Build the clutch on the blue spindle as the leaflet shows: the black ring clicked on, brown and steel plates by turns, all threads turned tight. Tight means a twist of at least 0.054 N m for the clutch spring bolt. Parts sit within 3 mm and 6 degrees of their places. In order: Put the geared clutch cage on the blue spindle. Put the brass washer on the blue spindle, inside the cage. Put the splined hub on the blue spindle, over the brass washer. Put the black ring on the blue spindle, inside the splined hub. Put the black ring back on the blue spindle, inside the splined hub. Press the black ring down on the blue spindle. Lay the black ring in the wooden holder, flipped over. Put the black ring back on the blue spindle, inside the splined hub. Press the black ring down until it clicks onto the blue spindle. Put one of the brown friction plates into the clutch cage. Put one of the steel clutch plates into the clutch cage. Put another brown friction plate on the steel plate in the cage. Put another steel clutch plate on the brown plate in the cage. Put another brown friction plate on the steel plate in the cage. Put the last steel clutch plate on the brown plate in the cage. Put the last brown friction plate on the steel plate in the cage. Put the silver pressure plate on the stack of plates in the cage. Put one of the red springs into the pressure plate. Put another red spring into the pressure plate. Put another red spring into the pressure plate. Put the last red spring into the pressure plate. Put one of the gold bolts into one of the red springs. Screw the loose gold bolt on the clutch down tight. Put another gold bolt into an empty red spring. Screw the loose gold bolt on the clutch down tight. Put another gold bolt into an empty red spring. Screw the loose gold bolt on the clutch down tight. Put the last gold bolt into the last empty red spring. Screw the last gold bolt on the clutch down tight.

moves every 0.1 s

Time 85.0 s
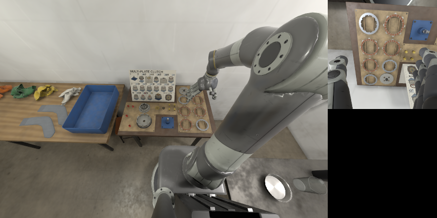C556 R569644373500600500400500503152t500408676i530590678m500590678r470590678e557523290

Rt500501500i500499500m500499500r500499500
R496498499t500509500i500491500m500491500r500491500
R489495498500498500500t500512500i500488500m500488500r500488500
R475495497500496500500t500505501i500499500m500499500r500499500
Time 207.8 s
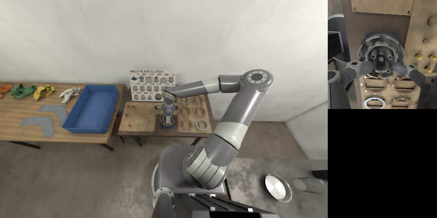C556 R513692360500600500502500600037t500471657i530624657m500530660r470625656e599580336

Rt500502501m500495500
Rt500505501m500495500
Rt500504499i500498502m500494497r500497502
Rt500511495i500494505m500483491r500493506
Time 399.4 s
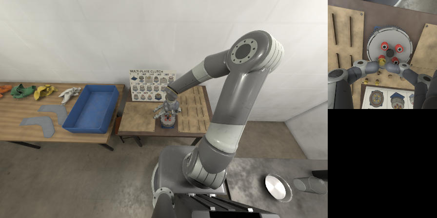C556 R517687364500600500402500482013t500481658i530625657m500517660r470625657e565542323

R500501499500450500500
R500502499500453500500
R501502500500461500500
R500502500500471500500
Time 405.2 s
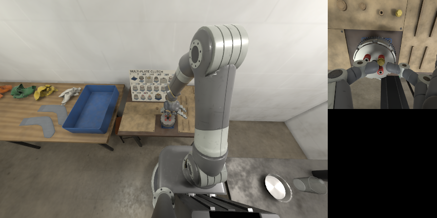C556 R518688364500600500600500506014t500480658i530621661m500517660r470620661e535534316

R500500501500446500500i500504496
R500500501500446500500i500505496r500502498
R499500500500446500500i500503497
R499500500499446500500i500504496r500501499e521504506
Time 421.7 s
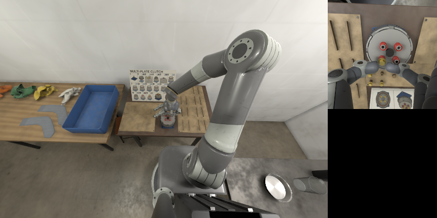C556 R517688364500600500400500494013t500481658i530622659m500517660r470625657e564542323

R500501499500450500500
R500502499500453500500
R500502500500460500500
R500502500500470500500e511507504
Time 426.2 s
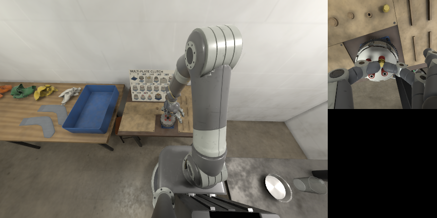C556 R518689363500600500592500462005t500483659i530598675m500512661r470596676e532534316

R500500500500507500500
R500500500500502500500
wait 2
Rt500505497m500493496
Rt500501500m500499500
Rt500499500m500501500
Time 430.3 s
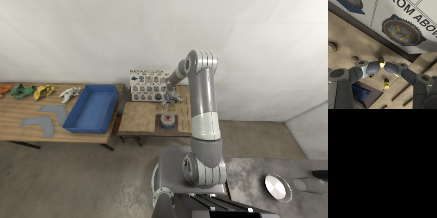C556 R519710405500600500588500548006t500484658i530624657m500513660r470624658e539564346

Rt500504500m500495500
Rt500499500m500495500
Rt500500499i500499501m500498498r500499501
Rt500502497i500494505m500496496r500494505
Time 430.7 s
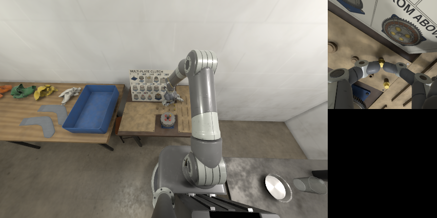C556 R519710405500600500588500548005t500483658i530624657m500511660r470624657e539564346

Ri500493506m500497497r500493506
R500496500t500504498i500492506m500496498r500492506
R500489500i500492506m500495498r500492506
R500477499i500492506r500492506
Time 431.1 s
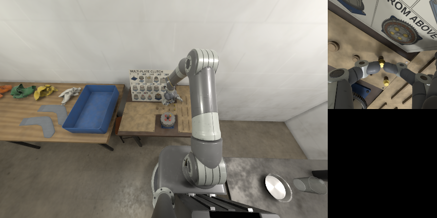C556 R519706405500600500588500548005t500484658i530614665m500512660r470614665e540563345

R500464499i500492505r500492505
R500455499500496499500i500492505r500492505
R500452497500490499500i500492505r500492505
R499452494500479500500i500493504r500493504e513475478
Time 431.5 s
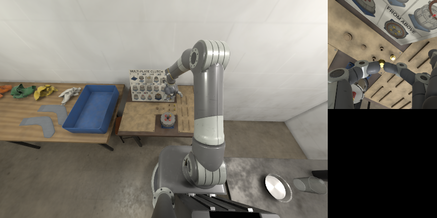C556 R519687404500600501582499557005t500484658i530605671m500512660r470605671e541551337

R500455491499466500500
R501464485499456499500
R499477481500449499500
R498489476500446500500
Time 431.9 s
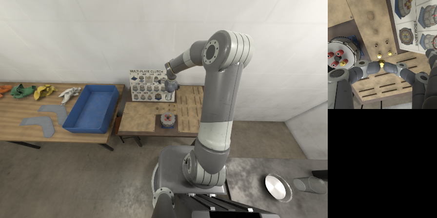C556 R518673397501600502525498597005t500484658i530601673m500512660r470601673e548542327

R499496472499446500500i500498501r500498501
R500499468500446500500e519491486
R499501465500446500500
R500500464500446500500
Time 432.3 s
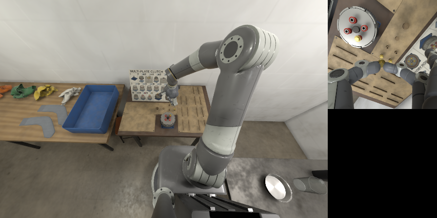C556 R518673382499600502445498583005t500484658i530600674m500512660r470600674e555537320

R500500463500446500500
R499500464499446501500
R499500466499446501500
R500500469499446501500e519498490
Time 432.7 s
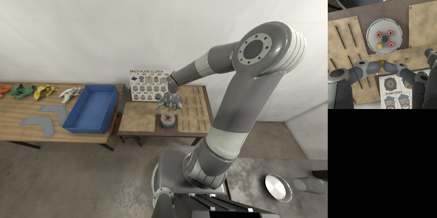C556 R518673366497600501401497514005t500484658i530600674m500512660r470600674e562533312

R500500472499447500500e520501493
R499501477499447500500
R499503482499448501500
R500509487499456501500
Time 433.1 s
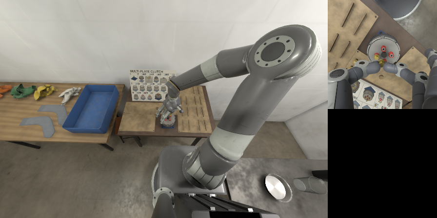C556 R517673357497600498421496439005t500484658i530600674m500512660r470600674e570534310

R500519491499467500500
R499522494499480500500
R499518497500492500500
R501511499500498500500
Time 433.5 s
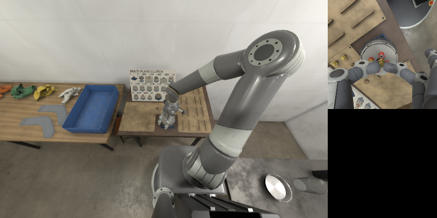C556 R517682354498600496440496420005t500484658i530600674m500512660r470600674e572539317

hold
hold
R500500500
hold
R500501500
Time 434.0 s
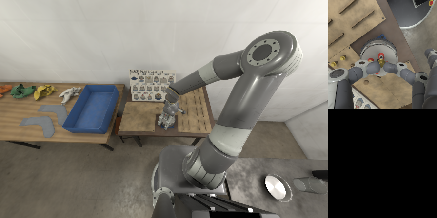C556 R517682354498600496440495420005t500484658i530600674m500512660r470600674e572540318

R500502500499500501500
R500503500498500502500
R500504500
R500504499499500500500
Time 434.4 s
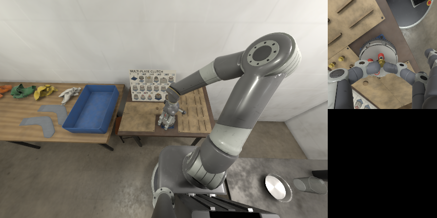C556 R517684354496600494440493421005t500484658i530600674m500512660r470600674e574542319

R500504499
R500504500
R500503500
R500503500
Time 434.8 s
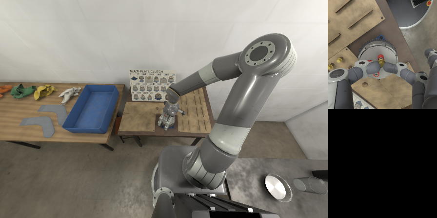C556 R517685354496600494440493421005t500484658i530600674m500512660r470600674e574543321

R500504500
R500504500
R500504500
R500504500
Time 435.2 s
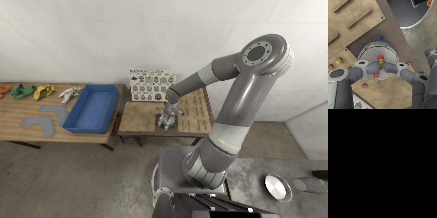C556 R517687354496600494440493421005t500484658i530600674m500512660r470600674e573544322

R500504500
R500503500
hold
hold
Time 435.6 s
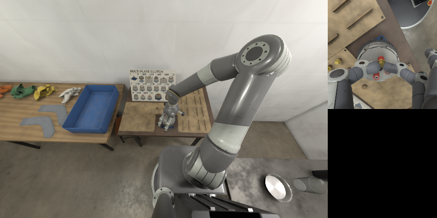C556 R517688354496600494440493421005t500484658i530600674m500512660r470600674e573544323

R500501499503510498500
R499501499506522496500
R499500499504533496500
R499500500501542498500
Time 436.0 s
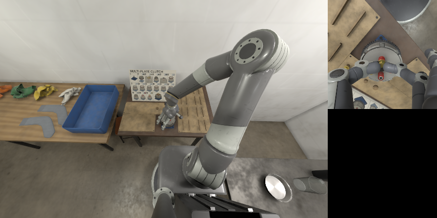C556 R517688354500600500418500442005t500484658i530600674m500512660r470600674e565540321

R500500500500549500500e485494497
R500500501500552500500
R500500501500553500500
R500500501500554500500
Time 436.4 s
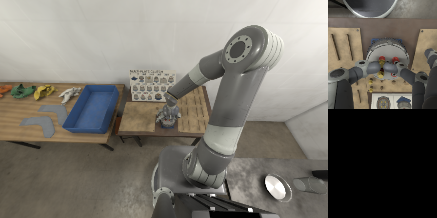C556 R517689354500600500401500517005t500484658i530600674m500512660r470600674e558537319

R500500501500554500500
R500500501500553500500
R501500501500553500500e487496496
R501500501500553500500
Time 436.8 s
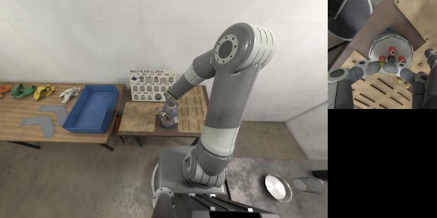C556 R517689355500600500446500584005t500484658i530600674m500512660r470600674e550535317

R501500501500553500500
R501500501500553500500
R502500500500553500500
R502500500500553500500
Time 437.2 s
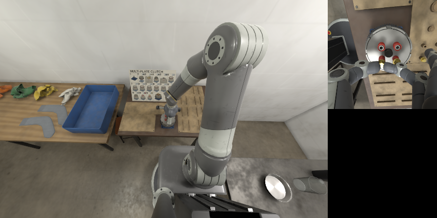C556 R517689355500600500526500597005t500484658i530600674m500512660r470600674e543533315

R502500500500553500500
R502500500500553500500
R502500499500553500500
R501500499500553500500e487499495
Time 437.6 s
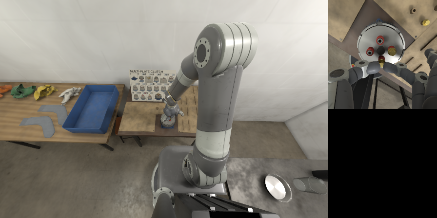C556 R518689355500600500588500547005t500484658i530600674m500511660r470600674e536532313

R501500499500553500500
R501500499500553500500
R501500499500553499500
R501500499500553499500
